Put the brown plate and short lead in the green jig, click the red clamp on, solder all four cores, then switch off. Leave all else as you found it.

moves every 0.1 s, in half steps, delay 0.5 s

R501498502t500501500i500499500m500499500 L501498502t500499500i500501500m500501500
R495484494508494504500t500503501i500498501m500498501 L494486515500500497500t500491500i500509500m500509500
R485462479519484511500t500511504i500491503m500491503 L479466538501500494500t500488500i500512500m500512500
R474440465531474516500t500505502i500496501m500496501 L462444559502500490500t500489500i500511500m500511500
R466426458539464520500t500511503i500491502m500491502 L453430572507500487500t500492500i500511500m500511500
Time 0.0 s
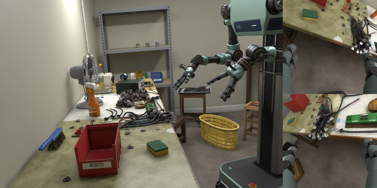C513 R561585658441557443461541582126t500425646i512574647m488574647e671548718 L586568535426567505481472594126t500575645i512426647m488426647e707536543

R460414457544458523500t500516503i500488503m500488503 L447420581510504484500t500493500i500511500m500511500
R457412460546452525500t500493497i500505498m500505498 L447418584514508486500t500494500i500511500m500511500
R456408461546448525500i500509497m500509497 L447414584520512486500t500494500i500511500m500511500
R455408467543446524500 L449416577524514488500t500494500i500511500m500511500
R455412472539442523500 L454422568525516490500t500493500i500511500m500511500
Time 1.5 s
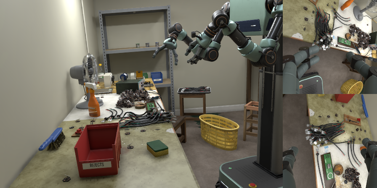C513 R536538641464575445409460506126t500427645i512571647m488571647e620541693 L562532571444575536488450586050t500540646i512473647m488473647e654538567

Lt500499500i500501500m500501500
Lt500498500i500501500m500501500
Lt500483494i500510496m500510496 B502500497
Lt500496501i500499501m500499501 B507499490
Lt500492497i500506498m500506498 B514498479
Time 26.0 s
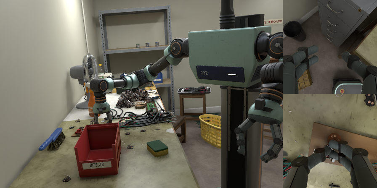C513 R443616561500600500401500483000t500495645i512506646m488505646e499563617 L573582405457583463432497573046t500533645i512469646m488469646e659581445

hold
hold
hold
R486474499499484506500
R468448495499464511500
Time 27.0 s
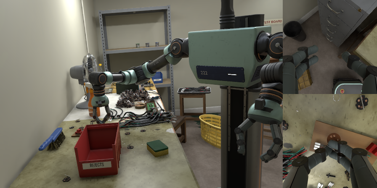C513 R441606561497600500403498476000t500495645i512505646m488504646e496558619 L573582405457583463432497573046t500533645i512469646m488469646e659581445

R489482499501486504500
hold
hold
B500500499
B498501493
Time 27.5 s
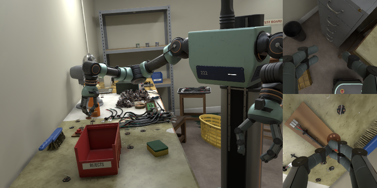C513 R426592558482598496429484432000t500495645i512505646m488504646e492555615 L573582405457583463432497573046t500533645i512469646m488469646e659581445

B493503482
B488506467
B483508454
B479510442
B476512433
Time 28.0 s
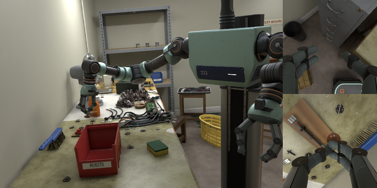C513 R425591559482598496431484430000t500495645i512505646m488504646e491555614 L573582405457583463432497573046t500533645i512469646m488469646e659581445

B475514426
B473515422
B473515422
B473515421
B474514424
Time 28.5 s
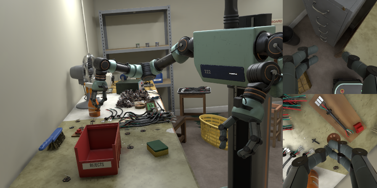C513 R437591588481598498421484441000t500495645i512505646m488504646e508555630 L560582415452583470444497582046t500533645i512469646m488469646e653580441

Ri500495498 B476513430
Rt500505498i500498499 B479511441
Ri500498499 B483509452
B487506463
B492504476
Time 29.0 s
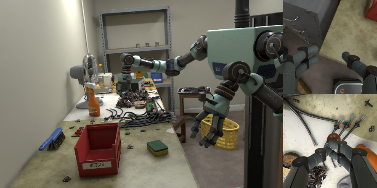C513 R470591637482598503408484465000t500496645i512505646m488504646e549555657 L541582436446583484468497595046t500533645i512469646m488469646e638581436

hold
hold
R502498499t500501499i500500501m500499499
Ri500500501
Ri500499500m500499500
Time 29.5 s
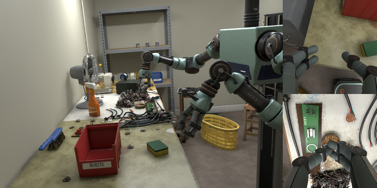C513 R499591663482598507403484482000t500496644i512503645m488504646e583555670 L532582453444583495486497599046t500533645i512469646m488469646e626581436

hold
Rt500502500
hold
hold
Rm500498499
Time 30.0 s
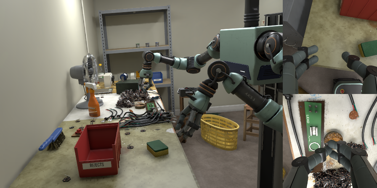C513 R500591664483598507403484483000t500496644i512504646m488505646e586555670 L531582453444583495487497599046t500533645i512469646m488469646e625581435

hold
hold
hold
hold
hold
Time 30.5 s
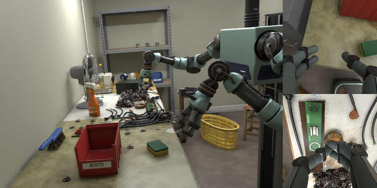C513 R500591664483598507403484483000t500496645i512504646m488505646e586555670 L531582453444583495487497599046t500533645i512469646m488469646e625581435

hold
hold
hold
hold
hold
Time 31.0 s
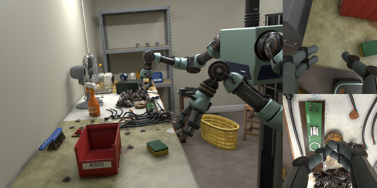C513 R500591664483598507403484483000t500496645i512504646m488505646e586555670 L532582453444583495487497599046t500533645i512469646m488469646e625581435

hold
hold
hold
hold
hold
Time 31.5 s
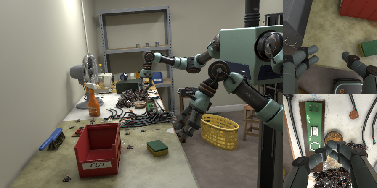C513 R500591664483598507403484483000t500496645i512504646m488505646e586555670 L532582453444583495487497599046t500533645i512469646m488469646e625581435

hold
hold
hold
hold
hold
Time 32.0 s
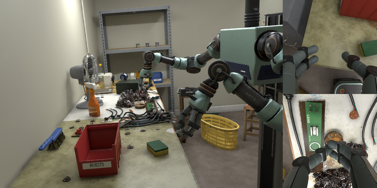C513 R500591664483598507403484483000t500496645i512504646m488505646e586555670 L532582453444583495487497599046t500533645i512469646m488469646e625581435

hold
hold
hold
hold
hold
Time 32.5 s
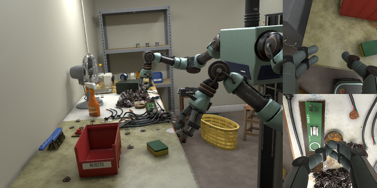C513 R500591664483598507403484483000t500496645i512504646m488505646e586555670 L532582453444583495487497599046t500533645i512469646m488469646e625581435

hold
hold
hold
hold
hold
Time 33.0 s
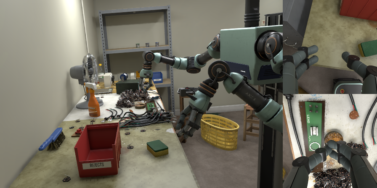C513 R500591664483598507403484483000t500496645i512504646m488505646e586555670 L532582453444583495487497599046t500533645i512469646m488469646e625581435

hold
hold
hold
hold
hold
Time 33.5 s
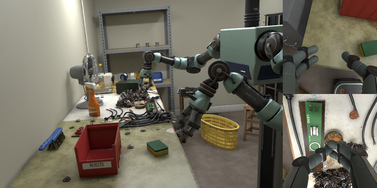C513 R500591664483598507403484483000t500496645i512504646m488505646e586555670 L532582453444583495487497599046t500533645i512469646m488469646e625581435

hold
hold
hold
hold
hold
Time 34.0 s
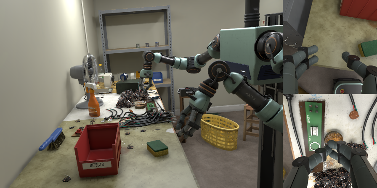C513 R500591664483598507403484483000t500496645i512504646m488505646e586555670 L532582453444583495487497599046t500533645i512469646m488469646e625581435

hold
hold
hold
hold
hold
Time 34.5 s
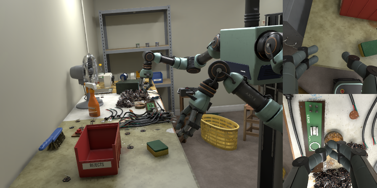C513 R500591664483598507403484483000t500496645i512504646m488505646e586555670 L532582453444583495487497599046t500533645i512469646m488469646e625581435

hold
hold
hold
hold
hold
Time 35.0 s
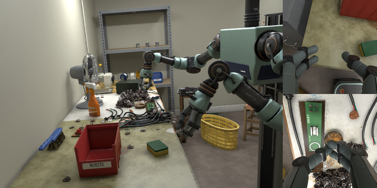C513 R500591664483598507403484483000t500496645i512504646m488505646e586555670 L532582453444583495487497599046t500533645i512469646m488469646e625581435

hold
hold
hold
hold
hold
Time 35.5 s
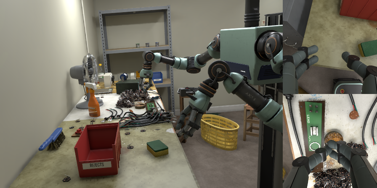C513 R500591664483598507403484483000t500496645i512504646m488505646e586555670 L532582453444583495487497599046t500533645i512469646m488469646e625581435

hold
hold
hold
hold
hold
